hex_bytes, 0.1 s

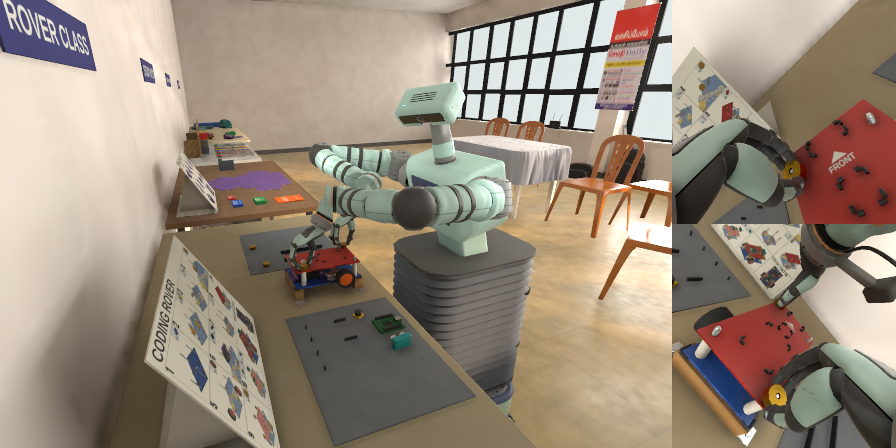R 18 458 1038, 1 100 0, -90 0 -43, 20, tips 10 23 104, 20 56 105, 5 56 104. L -97 456 895, 0 100 1, 87 0 49, 17, tips 13 -26 103, 20 -56 105, 5 -56 104. Base. Camera 560, 0 35 94, 100 1 0

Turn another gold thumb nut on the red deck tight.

80080080081280D559B848008008008008008008008008008008008008077F9AADF6E7FB7E47FF7FB80E802800800800800800800
